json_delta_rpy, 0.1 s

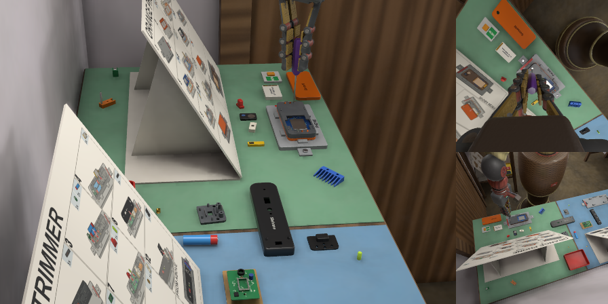R 339 -443 918, 0 1 -100, -59 80 1, 14. Base. Camera 839 571 1418, -29 -80 -53, -94 33 2

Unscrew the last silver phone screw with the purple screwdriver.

{"arm": {"position": {"x": 0.4, "y": -0.5, "z": -1.5}, "rotation": {"roll": 0.1, "pitch": 0.0, "yaw": -2.4}, "grip": 0.04}}
